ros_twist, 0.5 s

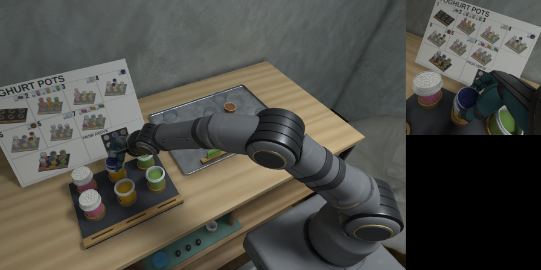R 544 411 93, 2 46 -89, 100 -6 -1, 46, tips 11 8 105, 17 66 105, 3 66 106. Base. Camera 6 435 738, 58 -36 -73, -48 -88 5

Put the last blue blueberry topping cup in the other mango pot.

twist: {linear: {x: -0.008, y: -0.101, z: 0.041}, angular: {x: -0.11, y: 0.01, z: -0.22}}
gripper: {position: 0.068}
thumb: {thumb_x: 0.002, thumb_y: -0.022, thumb_z: 0.000}
index: {index_x: 0.000, index_y: 0.028, index_z: 0.000}
middle: {middle_x: 0.000, middle_y: 0.027, middle_z: 0.001}
cmd_vel: {linear: {x: 0.000, y: 0.000}, angular: {z: 0.000}}
